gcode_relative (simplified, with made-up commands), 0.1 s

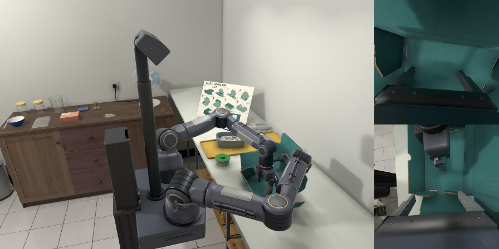R 502 -130 95, -17 31 -94, 98 2 -18, 110. L 518 20 15, 0 0 -100, -2 -100 0, 110. Base. Camera -96 -1046 935, 19 88 -43, 97 -23 -4

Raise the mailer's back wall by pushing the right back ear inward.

T1 G91 G1 X-1.7 Y0.7 Z-2.2 A0.2 B-2.7 C-0.1 S110.0
T2 G91 G1 X0.0 Y0.0 Z0.0 A0.0 B0.0 C0.0 S109.7
